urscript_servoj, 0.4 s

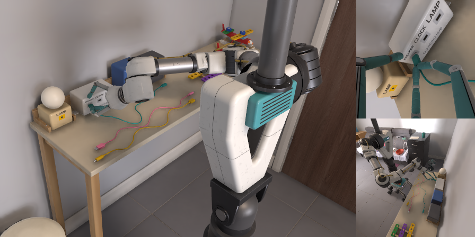R joints 67 32 -78 108 -164 73 72, 679 -1 59, 80 11 -59, -59 -8 -80, 25, tips 0 -35 199, 1 10 197, -9 6 200. Torso joints 284. Base. Camera -317 578 831, 56 -59 -58, -68 -73 8
servoj([1.1724, 0.5522, -1.3695, 1.8817, -2.8590, 1.2678, 1.2513])
rq_move(219)
set_thumb([0.000, -0.035, 0.199])
set_index([0.001, 0.010, 0.197])
set_middle([-0.009, 0.006, 0.200])
set_torso([0.284])
set_base([0.000, 0.000, 0.0000])

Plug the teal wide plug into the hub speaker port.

servoj([1.1895, 0.5561, -1.3936, 1.8615, -2.8672, 1.2457, 1.2694])
rq_move(240)
set_thumb([0.000, -0.036, 0.199])
set_index([-0.003, 0.002, 0.196])
set_middle([0.003, 0.002, 0.196])
set_base([0.000, 0.000, -0.0001])
